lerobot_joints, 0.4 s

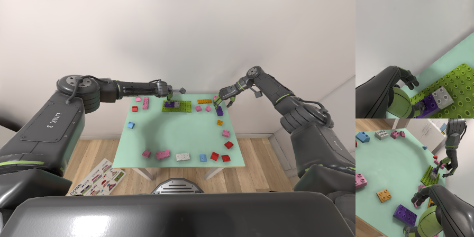R joints 65 36 -64 46 105 -83 -91, 554 -278 810, 0 0 -100, -6 100 0, 54, tips 15 12 124, 24 81 125, 6 81 125, -10 40 66, -22 39 60. L joints 84 13 -115 69 47 -44 82, 635 41 793, 9 -3 -100, -99 7 -9, 38, tips 15 -22 124, 24 -74 125, 6 -75 125, -10 -40 66, -21 -39 59. Torso joints 389. Base. Head -1 55. Camera 90 -3 1347, 57 -1 -82, -2 -100 0
{"right_j1.pos": 65.3, "right_j2.pos": 36.3, "right_j3.pos": -64.0, "right_j4.pos": 45.9, "right_j5.pos": 105.5, "right_j6.pos": -83.3, "right_j7.pos": -91.3, "right_grip.pos": 56, "right_thumb_x.pos": 15.1, "right_thumb_y.pos": 12.3, "right_thumb_z.pos": 124.3, "right_index_x.pos": 23.8, "right_index_y.pos": 80.8, "right_index_z.pos": 125.3, "right_middle_x.pos": 6.0, "right_middle_y.pos": 81.2, "right_middle_z.pos": 125.0, "right_ring_x.pos": -9.9, "right_ring_y.pos": 40.0, "right_ring_z.pos": 66.0, "right_little_x.pos": -21.6, "right_little_y.pos": 39.3, "right_little_z.pos": 59.5, "left_j1.pos": 84.0, "left_j2.pos": 13.3, "left_j3.pos": -114.8, "left_j4.pos": 68.5, "left_j5.pos": 46.6, "left_j6.pos": -44.3, "left_j7.pos": 81.6, "left_grip.pos": 39, "left_thumb_x.pos": 15.5, "left_thumb_y.pos": -21.9, "left_thumb_z.pos": 124.3, "left_index_x.pos": 23.8, "left_index_y.pos": -74.3, "left_index_z.pos": 125.4, "left_middle_x.pos": 5.8, "left_middle_y.pos": -74.8, "left_middle_z.pos": 125.2, "left_ring_x.pos": -9.6, "left_ring_y.pos": -40.3, "left_ring_z.pos": 65.5, "left_little_x.pos": -21.4, "left_little_y.pos": -39.0, "left_little_z.pos": 59.4, "t1.pos": 389.0, "forward.pos": 0.0, "left.pos": 0.0, "turn_left.pos": 0.0, "pan.pos": -0.9, "tilt.pos": 55.0}

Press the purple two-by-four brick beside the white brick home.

{"right_j1.pos": 65.3, "right_j2.pos": 36.6, "right_j3.pos": -64.0, "right_j4.pos": 46.5, "right_j5.pos": 105.5, "right_j6.pos": -83.3, "right_j7.pos": -91.1, "right_grip.pos": 56, "right_thumb_x.pos": 15.2, "right_thumb_y.pos": 11.7, "right_thumb_z.pos": 124.4, "right_index_x.pos": 23.8, "right_index_y.pos": 80.4, "right_index_z.pos": 125.5, "right_middle_x.pos": 6.0, "right_middle_y.pos": 80.7, "right_middle_z.pos": 125.2, "right_ring_x.pos": -10.1, "right_ring_y.pos": 40.1, "right_ring_z.pos": 66.5, "right_little_x.pos": -21.2, "right_little_y.pos": 39.3, "right_little_z.pos": 60.3, "left_j1.pos": 83.4, "left_j2.pos": 13.4, "left_j3.pos": -114.5, "left_j4.pos": 68.9, "left_j5.pos": 43.9, "left_j6.pos": -44.5, "left_j7.pos": 83.4, "left_grip.pos": 45, "left_thumb_x.pos": 15.6, "left_thumb_y.pos": -16.7, "left_thumb_z.pos": 125.1, "left_index_x.pos": 23.7, "left_index_y.pos": -74.4, "left_index_z.pos": 125.4, "left_middle_x.pos": 5.8, "left_middle_y.pos": -75.1, "left_middle_z.pos": 125.2, "left_ring_x.pos": -9.7, "left_ring_y.pos": -39.9, "left_ring_z.pos": 65.1, "left_little_x.pos": -21.2, "left_little_y.pos": -39.0, "left_little_z.pos": 59.5, "t1.pos": 389.0, "forward.pos": 0.5, "left.pos": -0.1, "turn_left.pos": 0.0, "pan.pos": -1.1, "tilt.pos": 54.9}
